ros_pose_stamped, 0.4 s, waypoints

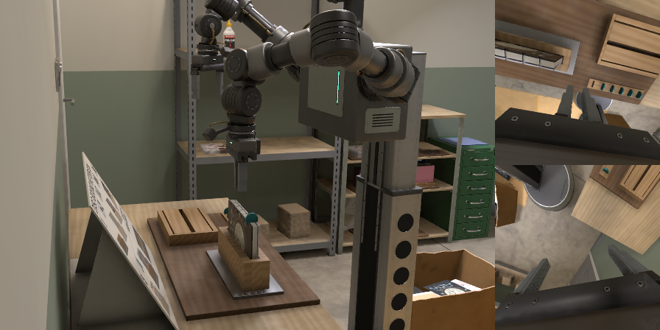R 431 -219 336, 0 0 -100, 82 57 0, 110. L 513 277 175, 0 1 -100, -10 -100 -1, 17. Base. Camera 1042 1605 578, -37 -90 -24, -93 38 1
right_pose: {position: {x: 0.4309, y: -0.2192, z: 0.3363}, orientation: {x: 0.463, y: 0.887, z: -0.001, w: 0.002}}
right_gripper: {position: 0.1100}
left_pose: {position: {x: 0.5133, y: 0.2775, z: 0.1754}, orientation: {x: -0.999, y: 0.049, z: 0.000, w: 0.004}}
left_gripper: {position: 0.0169}
base: {forward: 0.0000, left: 0.0000, turn_left: 0.000}

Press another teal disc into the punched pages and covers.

right_pose: {position: {x: 0.4309, y: -0.2192, z: 0.3361}, orientation: {x: 0.463, y: 0.887, z: -0.001, w: 0.001}}
left_pose: {position: {x: 0.4679, y: 0.1790, z: 0.0708}, orientation: {x: -0.999, y: 0.050, z: 0.001, w: 0.001}}
base: {forward: -0.0001, left: 0.0000, turn_left: 0.000}
